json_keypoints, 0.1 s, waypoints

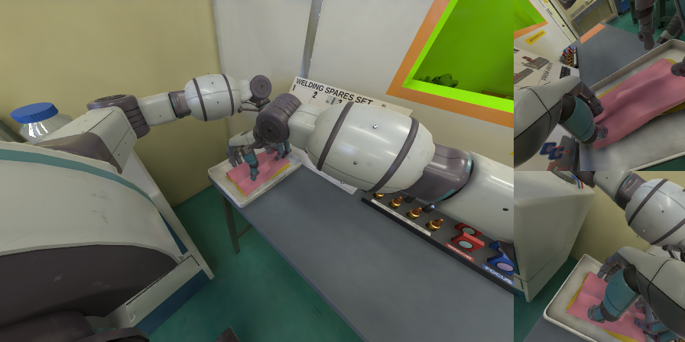R 465 400 81, 0 0 -100, -1 100 0, 71, tips 21 13 153, 30 104 155, 6 103 154. L 649 434 28, 0 1 -100, -6 100 1, 30, tips 21 -33 153, 30 -83 155, 6 -83 155. Base. Head 48 45. Camera 218 60 486, 47 53 -71, 74 -67 0
{"right": {"points": [465.2, 399.7, 201.3, 465.8, 354.7, 81.2, 464.9, 445.2, 81.4], "thumb": [20.9, 12.5, 153.4], "index": [30.1, 103.5, 154.7], "middle": [5.5, 103.3, 154.4]}, "left": {"points": [649.1, 432.2, 148.2, 647.7, 458.2, 28.5, 650.9, 408.8, 28.0], "thumb": [21.4, -32.9, 153.2], "index": [30.0, -82.7, 154.8], "middle": [5.8, -83.0, 154.8]}, "base": [0.0, 0.0, 0.000], "head": [0.839, 0.785]}

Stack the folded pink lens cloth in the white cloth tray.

{"right": {"points": [466.0, 400.2, 200.7, 466.6, 355.1, 80.6, 465.7, 445.7, 80.8], "thumb": [21.0, 12.6, 153.4], "index": [30.0, 103.3, 154.7], "middle": [5.5, 103.4, 154.4]}, "left": {"points": [649.1, 432.7, 146.6, 647.5, 462.2, 26.8, 651.3, 404.7, 26.4], "thumb": [21.4, -28.0, 153.2], "index": [29.5, -89.3, 154.6], "middle": [5.8, -89.1, 154.5]}, "base": [0.0, -0.5, 0.000], "head": [0.823, 0.785]}
